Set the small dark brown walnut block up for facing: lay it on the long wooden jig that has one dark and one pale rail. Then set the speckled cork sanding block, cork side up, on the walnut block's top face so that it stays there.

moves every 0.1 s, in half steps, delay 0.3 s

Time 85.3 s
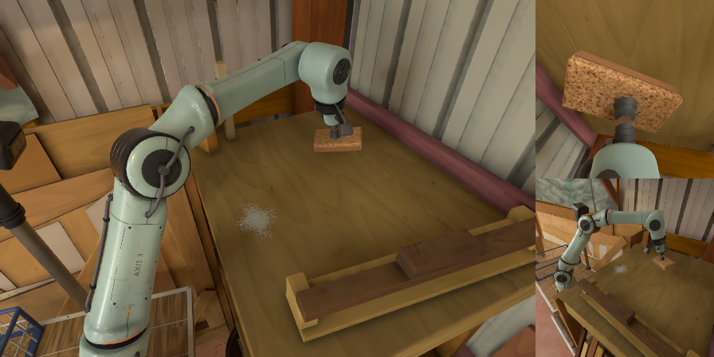C540 R533600408524594526413533462000e445569344

R529474401486488492500
R529476401486488492500
R532478400486488492500
R532478400486488492500
R531480402485488493500
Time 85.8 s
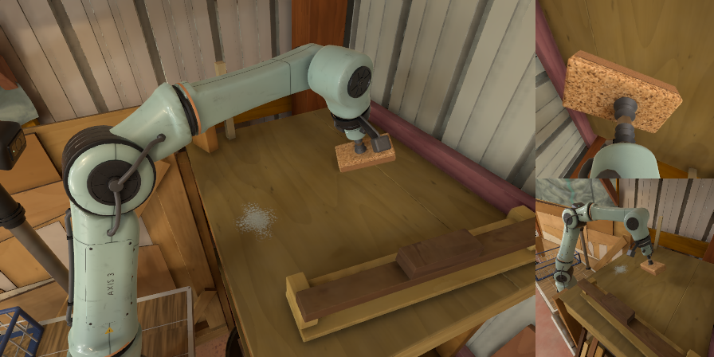C540 R542592380535590524425543450000e440560328

R531482402486486496500
R532482400487486499500
R532484400487486502500e527506493
R530488406491486511500
R528494414495484520500
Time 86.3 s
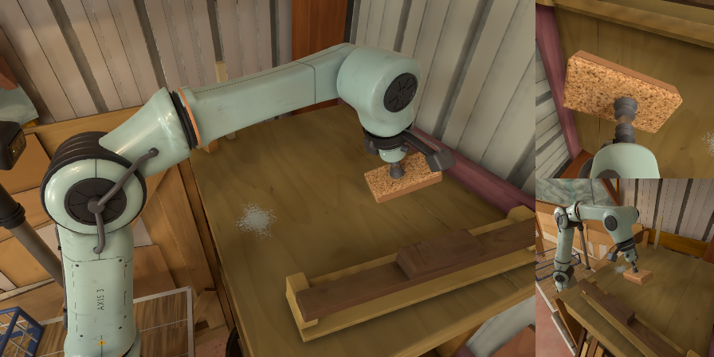C540 R550587352538591517434540436000e443558319

R522504436499486521500
R513512463503490518500
R503508483
R500502496501498503500
hold
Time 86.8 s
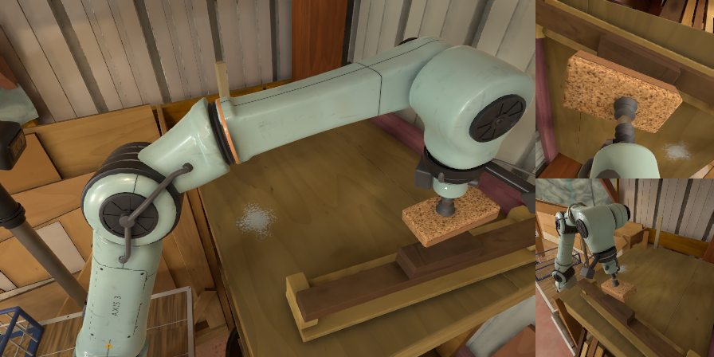C540 R558585328525596516440528425000e456562318

hold
R499508502499500506500
R501520503496500514500
R505528503496500519500
R507532504497500521500
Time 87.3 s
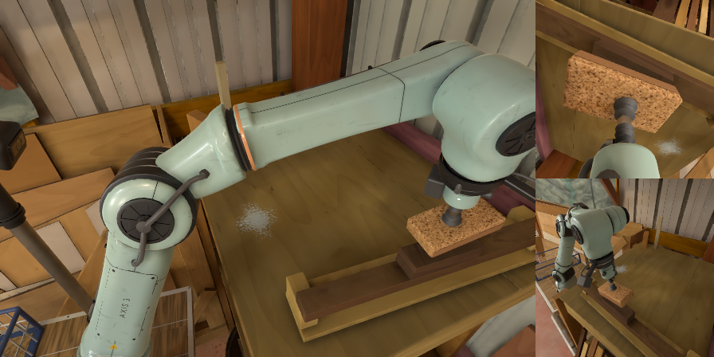C540 R559586326520597517441526423000e459563317

R504532505496498519500
R502528504496498514500
R501520503498500508500
R500516500
hold
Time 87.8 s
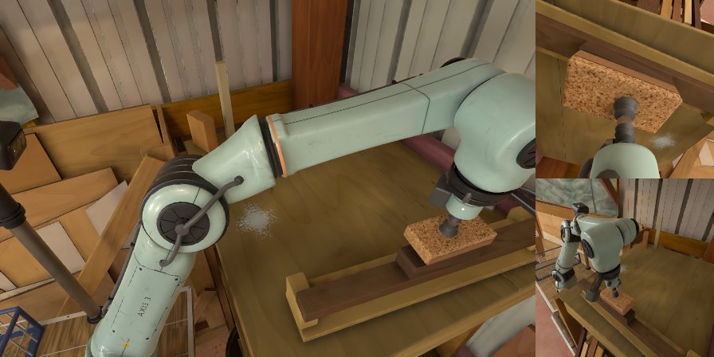C540 R561594327503599514438513422000e469568320

hold
hold
R497502501502500501530
hold
hold
hold
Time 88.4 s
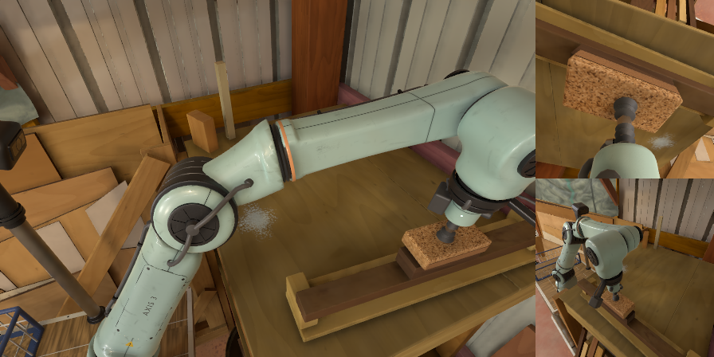C540 R561598327500599512438509422000e470569321

hold
hold
R497492498
R497482498
R494466499499500497500
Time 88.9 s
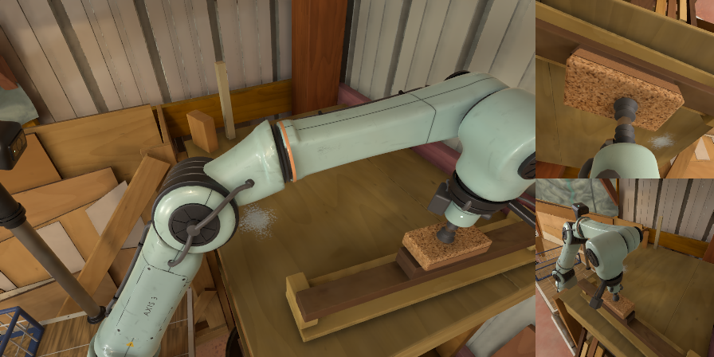C540 R561598327499599513438510422040e470570321

R489452498500500493500
R481444496499500486500
R473446495498502476500e439468496
R463450492498502468500
R457454490498502468500
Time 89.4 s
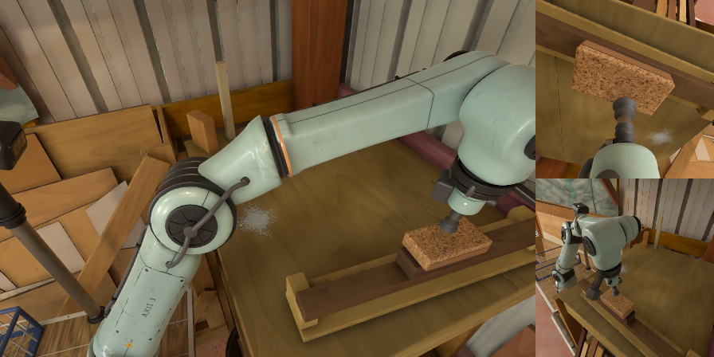C540 R560590327503599512438512422040e470569320

R453460488497502470500
R452470490497502470500
R458478489498502476500
R470484491
R481492496500500496500
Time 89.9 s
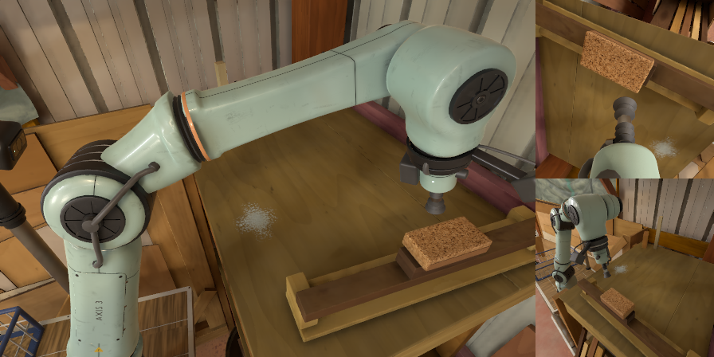C540 R550578325531595510442527423040e447558314

hold
R495496501
hold
hold
hold
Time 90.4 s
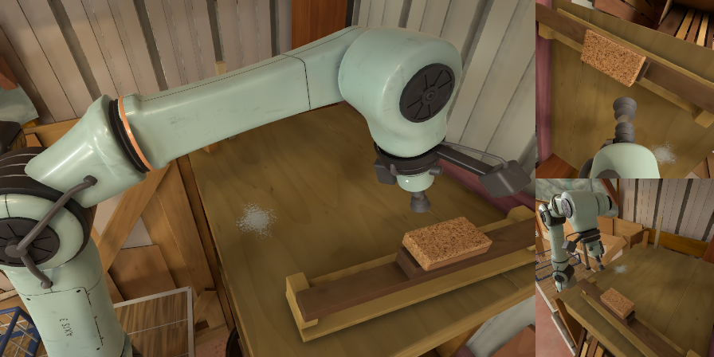C540 R544576323539592509445532423040e435554305

hold
R497498498
hold
hold
hold
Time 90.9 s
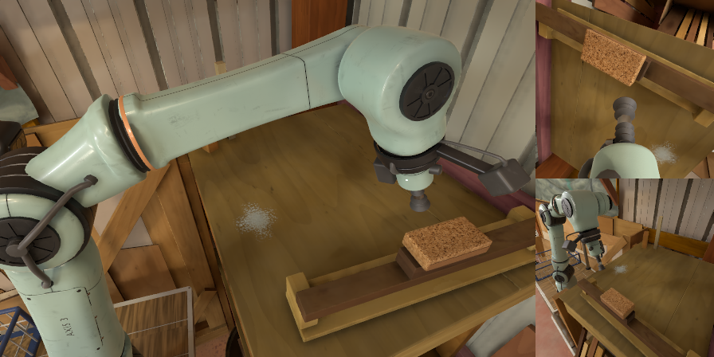C540 R544576323539592509445532423040e435554305

hold
hold
hold
hold
hold
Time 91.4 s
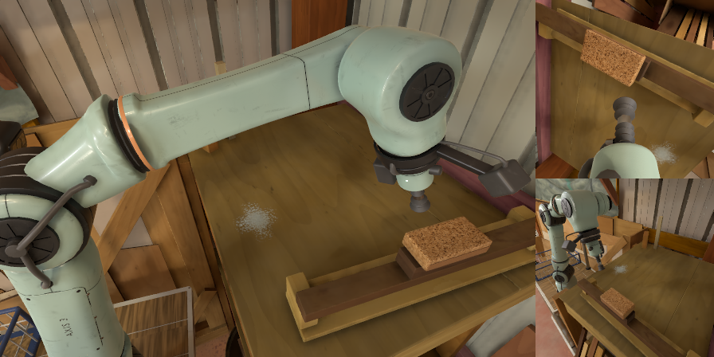C540 R544576323539592509445532423040e435554305

done
